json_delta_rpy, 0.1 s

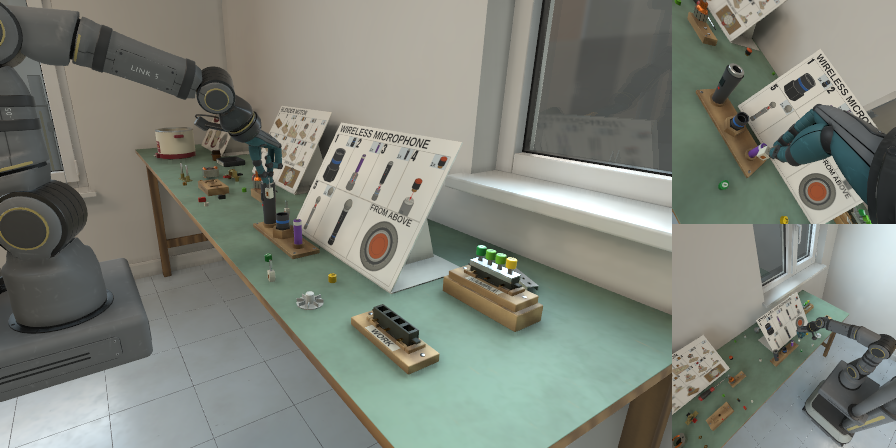R 457 49 178, 6 3 -100, 95 30 7, 0, tips 13 32 105, 14 44 106, 5 38 55. Base. Camera 129 -768 379, 49 81 -33, 86 -52 -1

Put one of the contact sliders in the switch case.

{"arm": {"position": {"x": 2.4, "y": -26.8, "z": -6.1}, "rotation": {"roll": 0.1, "pitch": -0.1, "yaw": -2.0}}}
